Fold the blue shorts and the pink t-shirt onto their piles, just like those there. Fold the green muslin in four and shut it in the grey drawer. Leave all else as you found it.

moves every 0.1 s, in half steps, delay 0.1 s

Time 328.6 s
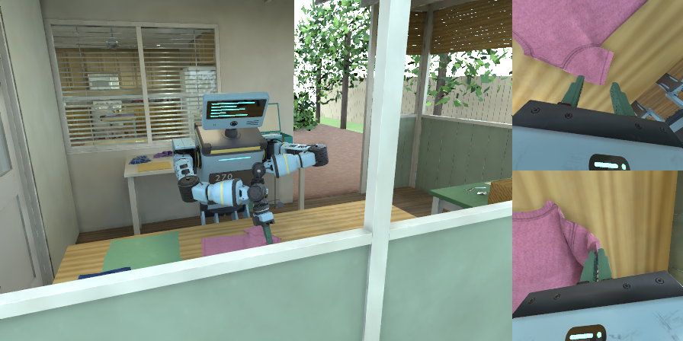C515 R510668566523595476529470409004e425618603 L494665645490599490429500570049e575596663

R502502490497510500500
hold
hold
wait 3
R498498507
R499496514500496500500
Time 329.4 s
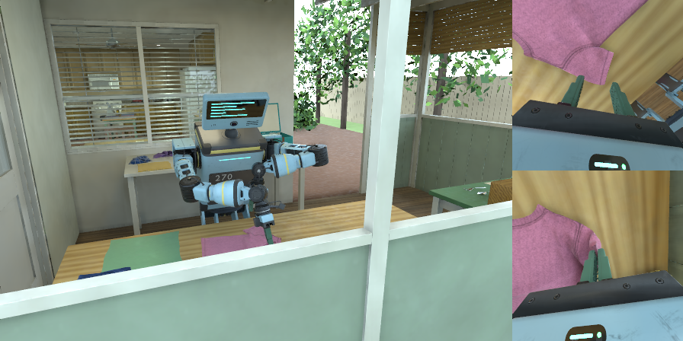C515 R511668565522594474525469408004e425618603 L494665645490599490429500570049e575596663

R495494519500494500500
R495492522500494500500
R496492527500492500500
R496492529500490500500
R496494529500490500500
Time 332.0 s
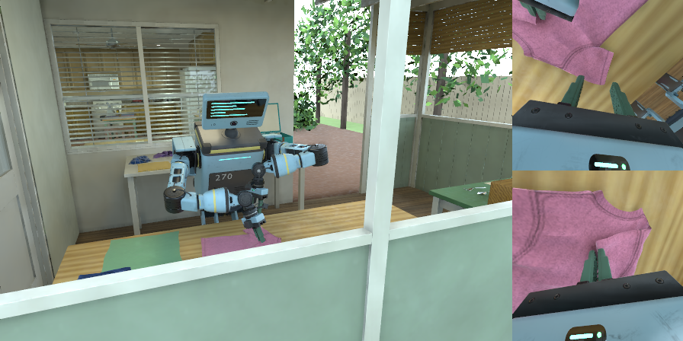C515 R502684601535592483563463432004e407630603 L494665645490599490429500570049e575596663

R493502511512500511506
R494502508514500514509
R494502508520500518500
R491502508522500521518
R491500508523500522500
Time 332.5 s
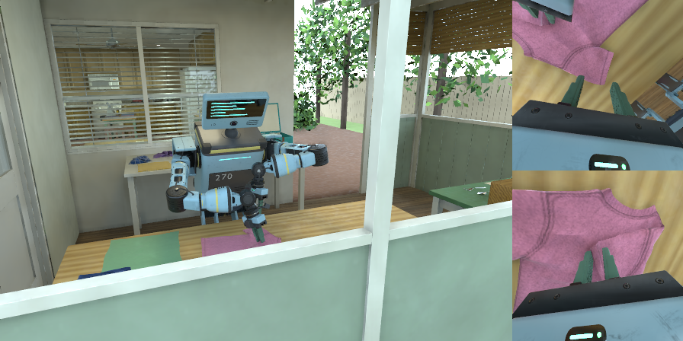C515 R500684604523597496567481428026e412629603 L494665645490599490429500570049e575596663

R490500510523500522510
R490500510520498518500
R490500510515498516500
R490500510510500510500
R490500510505500506500
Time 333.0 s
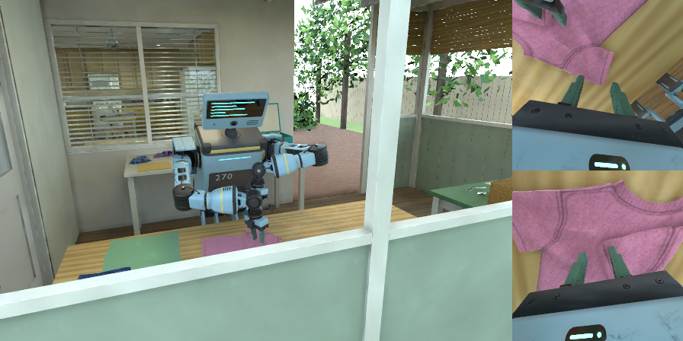C515 R498684607506599515568507427040e418628604 L494665645490599490429500570049e575596663

R486500511503500503500
R486500514501500502500
R487500513501500502500
R490498510
R492492509501502502500
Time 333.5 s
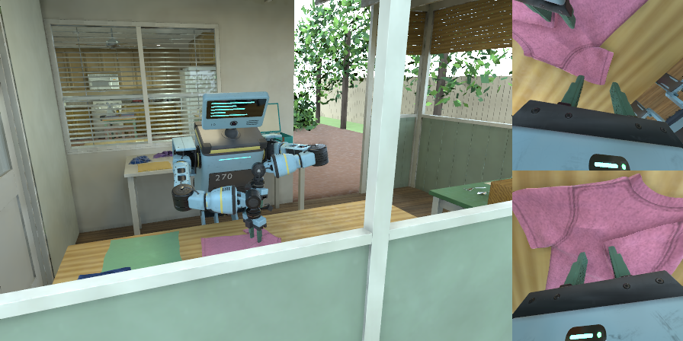C515 R494684610504599517568510427040e415628604 L494665645490599490429500570049e575596663

R495484507
R497474503500502500500
R496468501500502500500
R493470498500504500500
R488476495499506498500
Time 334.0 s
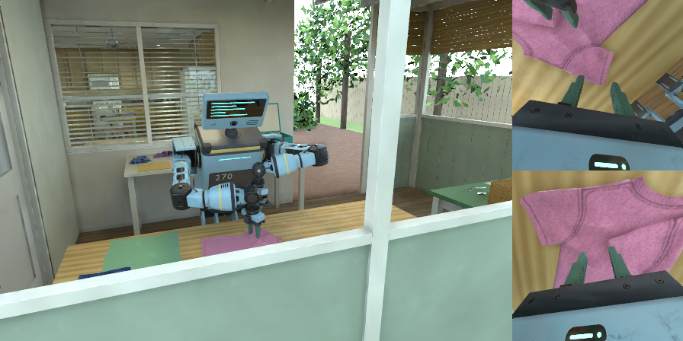C515 R493678611504599517566510426040e414625603 L494665645490599490429500570049e575596663

R480476488500508497500
R472476482499510496500
R465478477499512496500
R464478475499514496500
R460478473498516494500
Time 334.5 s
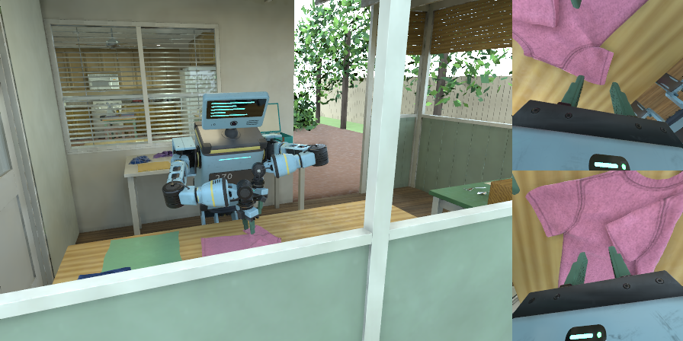C515 R486672607509598515559507420040e403623601 L494665645490599490429500570049e575596663

R459480472498514494500e443484497
R457480470498514494500
R459480472498514494500
R463484476499512496500
R467486478497512497500
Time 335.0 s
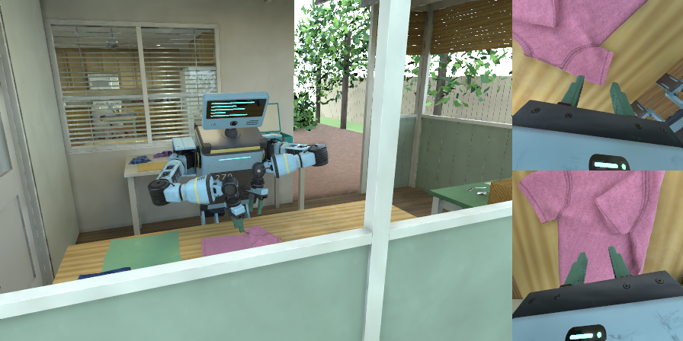C515 R474666599516598511548502412040e388620601 L494665645490599490429500570049e575596663

R475488482497510497500
R481490487500506497500
R489496493
R496500498500502500500
hold
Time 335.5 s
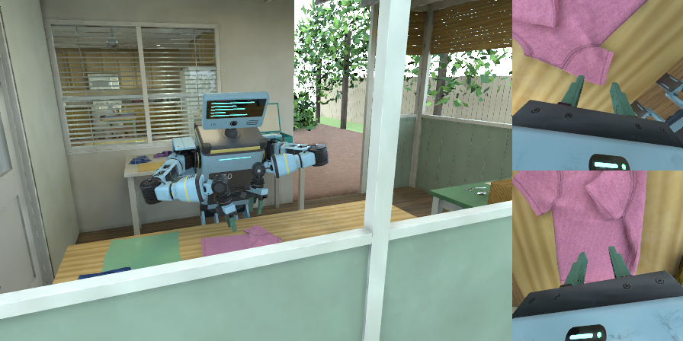C515 R469663595519598509542500409040e383619602 L494665645490599490429500570049e575596663

hold
R501506486
R501514473500500503500
R502520465501502504500
R504522458502502506500
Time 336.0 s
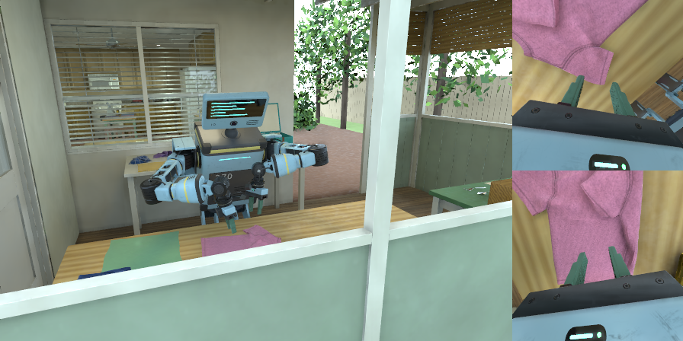C515 R469665592518598509542501409040e385620602 L494665645490599490429500570049e575596663

R505526452502502506500
R503526451501502504500
R503528453501504504500
R504528458502504506500
R505528468502502506500
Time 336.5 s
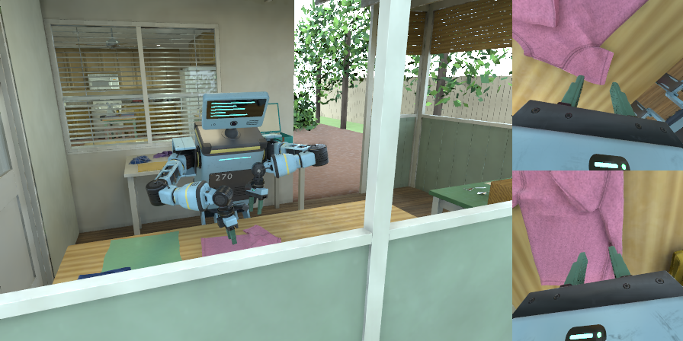C515 R470673579513598511539505408040e393621601 L494665645490599490429500570049e575596663

R502526477501502504500
R500526487501504504500
R501526494501504504500
R503528497501504504500
R503526497501504504500
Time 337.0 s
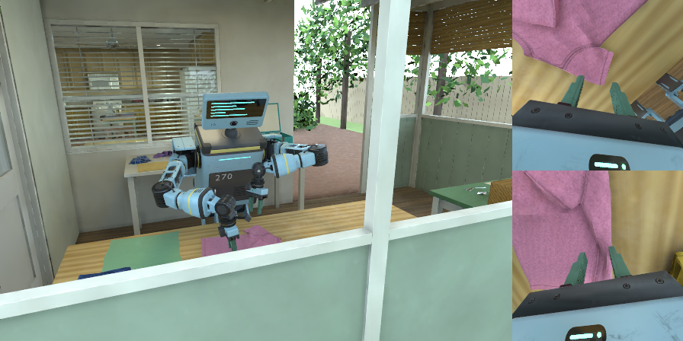C515 R471680574509599513536509407040e397624601 L494665645490599490429500570049e575596663

R502520499501502504500
R501514502
R500508503
R499504506500502500500
R496502511
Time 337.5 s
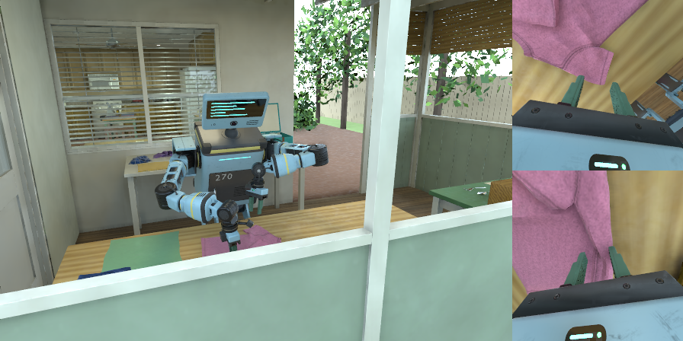C515 R471684575507599513534510407040e399625602 L494665645490599490429500570049e575596663

R496500517
R495500519
R495500522
R492500525
R492500525
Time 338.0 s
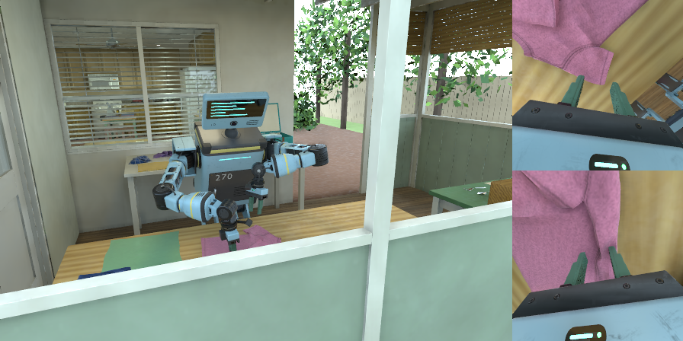C515 R470684580507599513534510406040e395626602 L494665645490599490429500570049e575596663

R492500525
R492500525
R492502522
R495500519
R496490514502500499500
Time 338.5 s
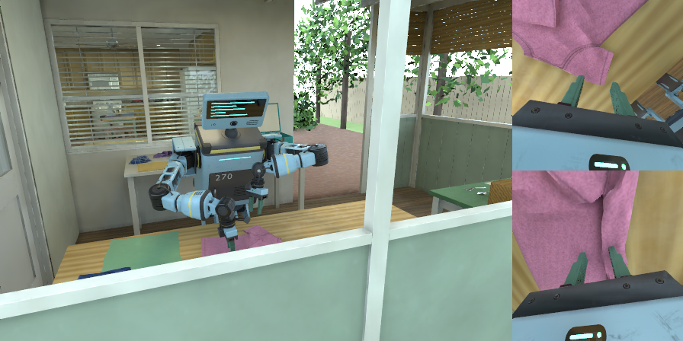C515 R468685586507599513534510406040e391627603 L494665645490599490429500570049e575596663

R495478509
R494470508502500496500
R493466511502500496500
R490468516502500496500
R487472521501500494500e474484500
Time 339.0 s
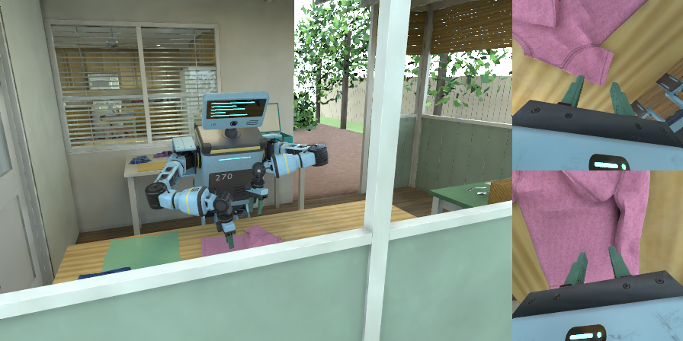C515 R466678589510599514534510406040e386624603 L494665645490599490429500570049e575596663

R483476527499500496500
R481476534499498496500
R479478538499498496500
R476478540497498497500
R476480543496498495500
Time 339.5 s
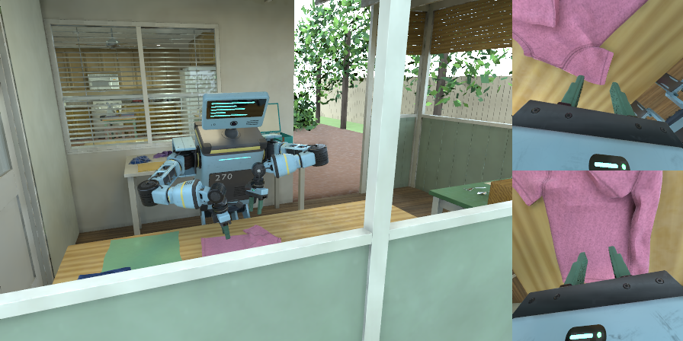C515 R461671598514598513535507407040e377621604 L494665645490599490429500570049e575596663

R474480544496498495500
R474480544496500495500
R477482542497500497500
R479486538497498497500
R481486534497498497500
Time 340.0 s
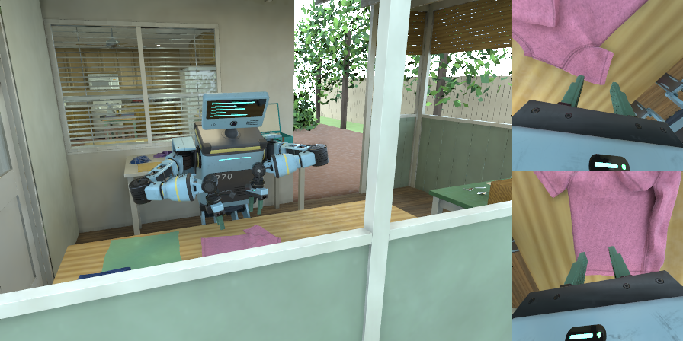C515 R454666610518598509536502407040e367620608 L494665645490599490429500570049e575596663

R484488528
R488492520499498498500
R495496509
hold
R500500500
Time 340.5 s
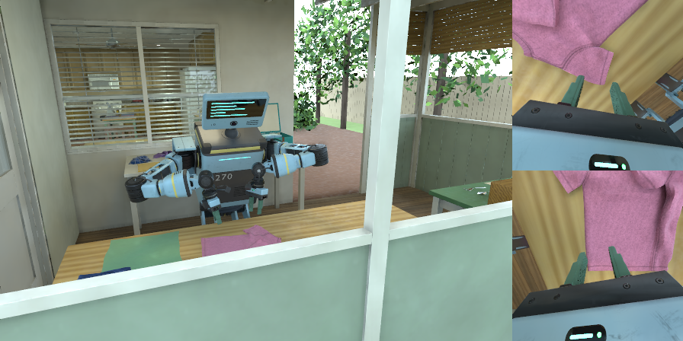C515 R451663616519598508538500407040e364619609 L494665645490599490429500570049e575596663

hold
R497502500
R490510503 L497508503
R479520506499500498500 L495518507499502498500
R469528510 L495528512496502498500
R462534513496502498500 L494534515
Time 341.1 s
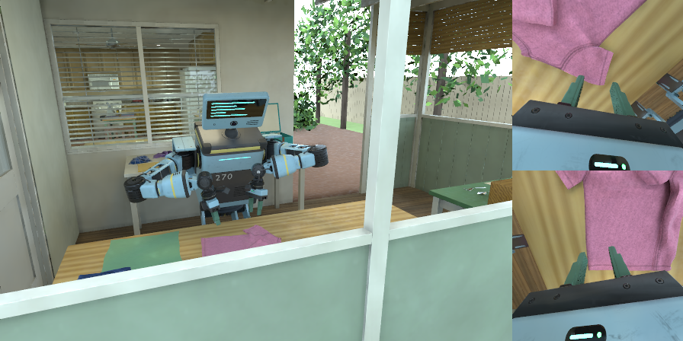C515 R448666616520598507538499407040e359620612 L493667646491599489430501571049e574598662

R459538513 L493536516496500501500
R458540511499500498500 L491538515494500499497
R460540512497500497500e457496533 L493538514
R465538511496500498500 L495536512497500500500
R474534509 L496534511497500500500
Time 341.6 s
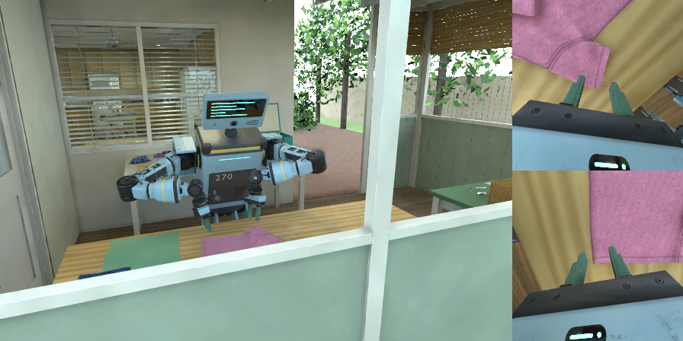C515 R437677620522598504537496407040e347621621 L491678650491599486430504571046e572606660

R484530506 L498528507e492514496
R491524502 L498524501
R497520500 L500520500
R500520500 L501520502
R500516500 L500516500
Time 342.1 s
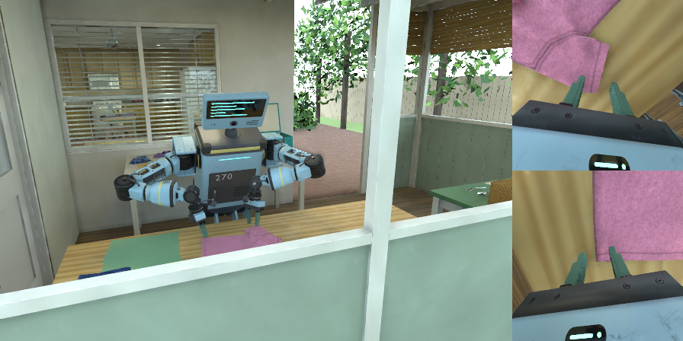C515 R434685621521598503537495407040e346623623 L491685651491598485430505571046e570610660

R500512500 L500512500
R500510500 L500510500
hold
hold
hold
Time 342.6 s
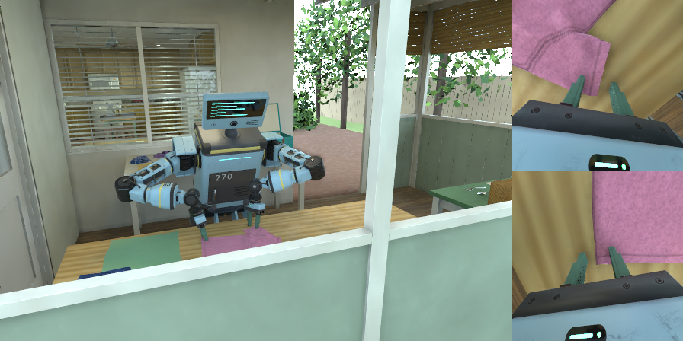C515 R433687621521598503537495407040e346623623 L491688651491598485430505571046e570612660

R502500499499500498497 L503500497499502498494
R503500495 L503500495499500498489
R503500495497500500495 L503500495499500498500
R502500496497500500490 L505500496499500498494
R502500496 L505500496
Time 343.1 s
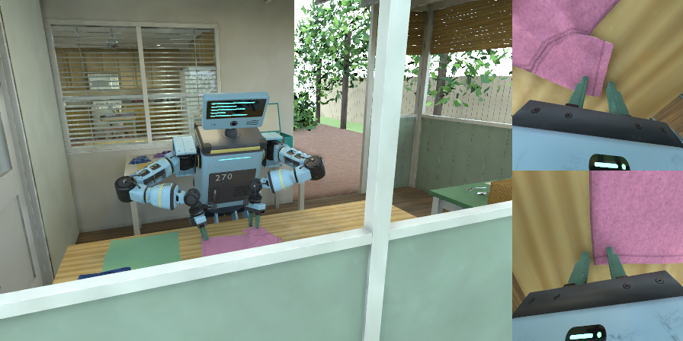C515 R434687620522598502537493407027e346624623 L492688650492598484430506571029e570612660

R501500494499500498496 L505500496499500498495
R502500493 L505500496496500498500
R503500495497500500495 L505500496496500498494
R503500495 L505500496497500497500
R502500496496500498491 L505500493497500497491
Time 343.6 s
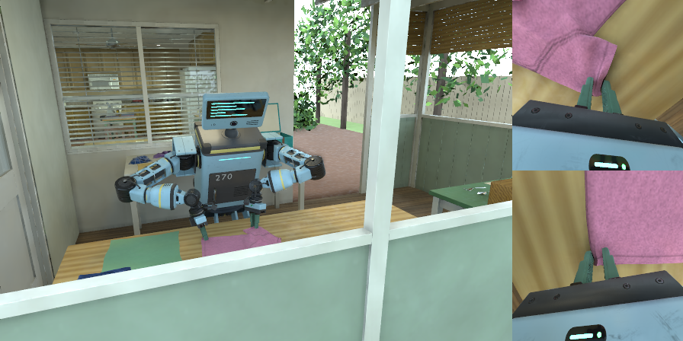C515 R435687618523597500537492407018e346624623 L493688649494598481430510571018e570611660

R501500494495500497491 L503500495496500495491
R501500494496500498495 L505500496496500495495
R502498496497500500500 L502500499497500497500
L502500499
hold
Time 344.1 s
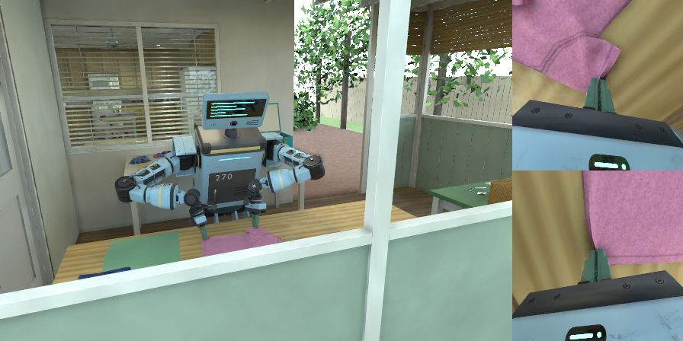C515 R435687617524597497537488408003e346624623 L494687648497598479430513571003e569611659

hold
hold
R502498499 L500492497503502497500
R502492496503502500500 L502484493509504495500
R501488494507502502500 L502478490513506494500
R501486494507502502500 L501476489515506493500
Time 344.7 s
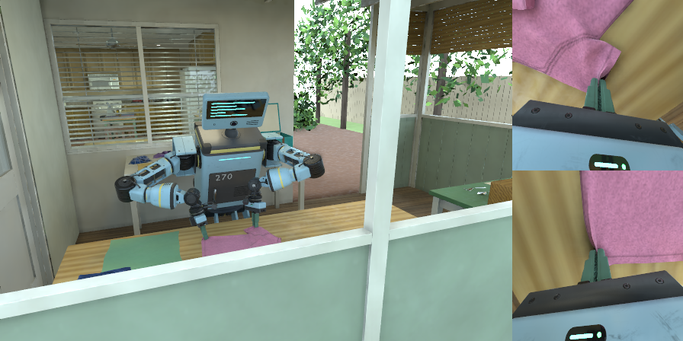C515 R435685616523597499536490407003e346623623 L494684647500599484433511573003e569607658

R501486492505502503500 L501472486516508492500
R501486492508502504500 L503470485518510490500e481464487
R501486489508504504500 L503470482518510490500
R501488489508504504500 L505470478518512490500
R503488487510504502500 L507470471518518488500
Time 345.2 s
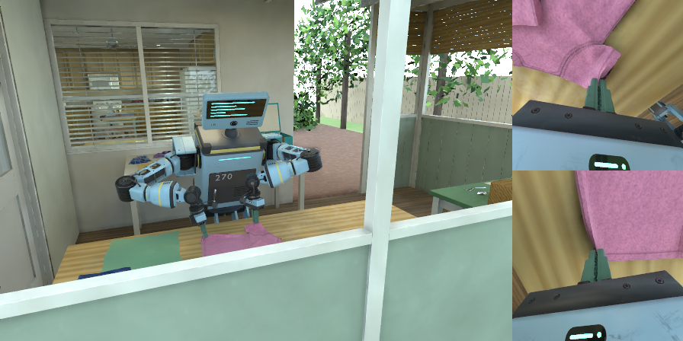C515 R436682614520598505533498406003e348622620 L495676643508600501441504580003e564599655

R503488485511504504500 L508468465520522486500
R502488483511506504500 L508466460520526486500
R503488482511506504500 L510466456518528488500
R505490481514506504500 L510468453518530488500
R503492482514506504500 L511472450517530489500
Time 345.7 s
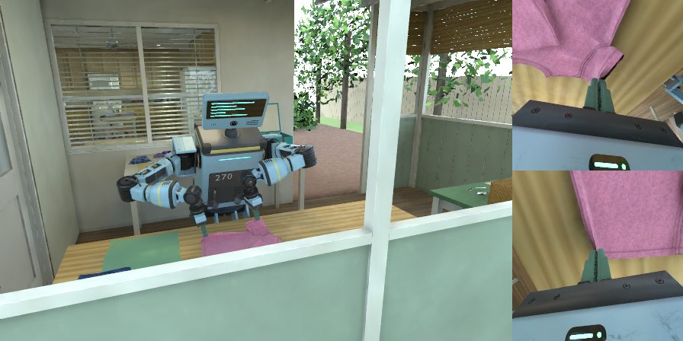C515 R437678609518597515528510405003e352622617 L497667631522596515462494592003e555594650

R503494482511508504500 L511480450515530493500
R503494482511508504500 L510488453514528499500
R504498483510506502500 L509498457513526503500
R504502483507506502500e511496491 L510506458509524505500e485504494
R504506483507508502500 L510510458506522508500
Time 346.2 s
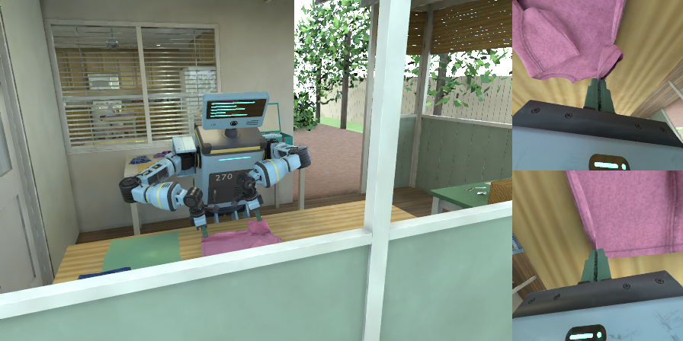C515 R438677604516596524522520404003e355621615 L500665618527594522487481597003e549595647

R504506483508508501500 L509514457508522509500
R503508482508508501500 L507520458509524511500
R502510483507506502500 L508522462509522511500
R503510485507506502500 L508522462506520511500
R504510486507506502500 L508524462506518511500
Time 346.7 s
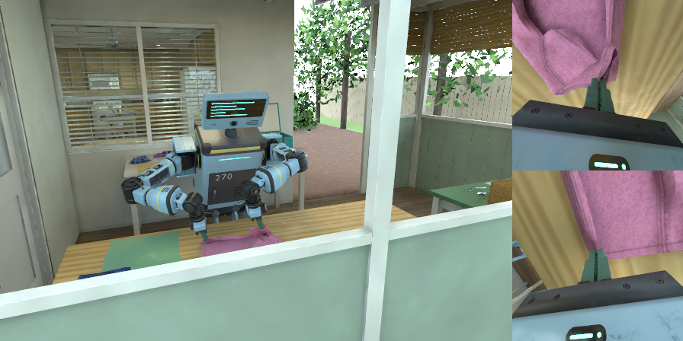C515 R438680600517594530515528405003e359623613 L502670607522595524509473596003e545601646

R503508485508506501500 L508524465509516511500
R501510486508506501500 L507524468509514511500
R503510487508506501500 L505526468510512512500
R501510489508506501500 L506530469511510514500
R501510489508504501500 L506532472511510514500
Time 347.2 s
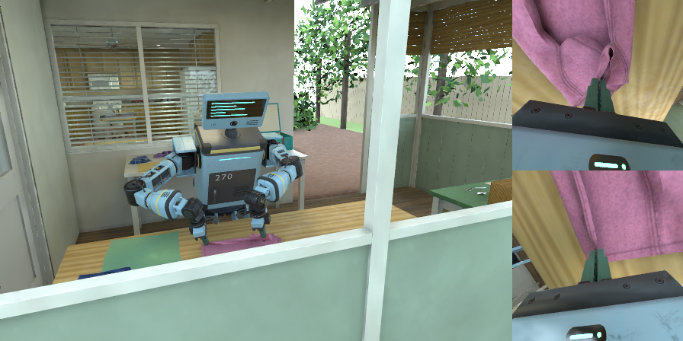C515 R439682596518591536509535407003e362625612 L504677598514594531525466591003e538609644

R502510490508504501500 L504532473511508514500
R501508492507504502500 L503526479509506511500
R499506493506502501500 L503520485506504508500
R502504496 L501510492504504505500
L500504497
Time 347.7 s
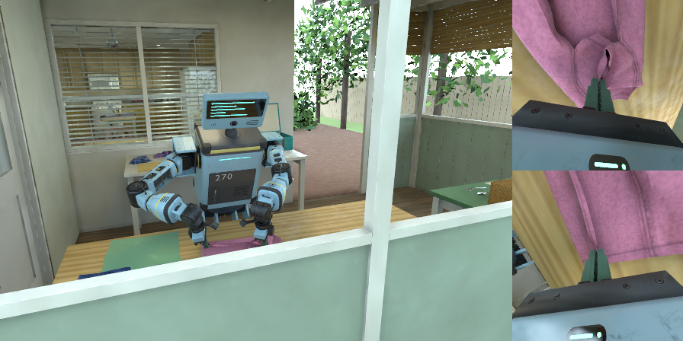C515 R439684594518589541507541409003e364626611 L505683593507592538533462586003e526615643

R500500500
hold
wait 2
R500500500497500500500 L501500494494500502500
R502500499493500501507 L501500489488500505510
R502500496489502499500 L501500489487498506507
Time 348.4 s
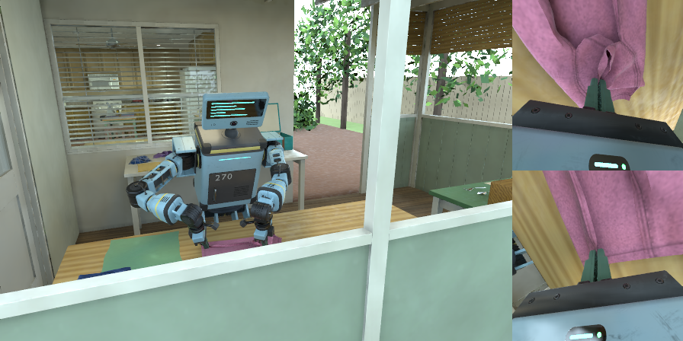C515 R439684594518590540507539408003e364626611 L505683592506593535534465587003e530615643

R501500494485500497512 L498500488485500507508
R498500491480500498500 L495500488482500507500e543484506
R500500490477500498510 L495502488478500508518
R502500490476500499500 L495502488478500511500
R503500487472498500510 L497500487476500512509
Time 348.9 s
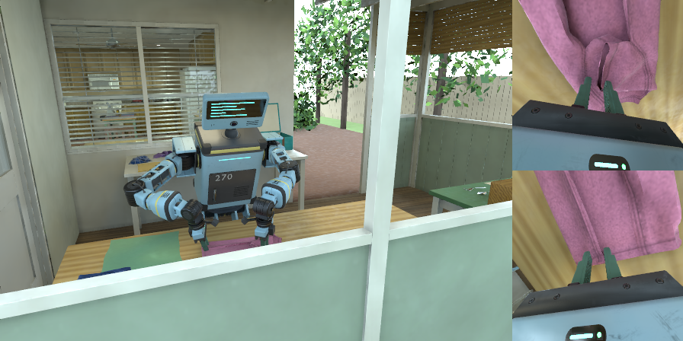C515 R439684592520595523507522403027e360624613 L504684589500598518535483592028e542612645

R503500487467496501500 L494502487477500513500
R503498487466496502505 L494500487477500513506
R503498487473496502500 L494500487483500511500
R503498487483496501500 L494500487489500509500
R501500486491498502500 L494502484494500508500
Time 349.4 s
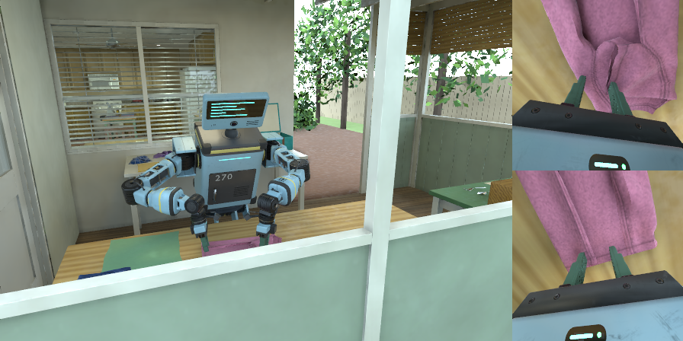C515 R440684588518598497510495401042e358624614 L503684585489599500536504593043e551612649

R503500485494498502500e508492494 L495500481495500507500
R503500485494498502500 L493500482497500505500
R503500485495498504503 L493500482498500504503
R503500487497496503500 L494500484
R504496489498496501503 L497498484498500501500
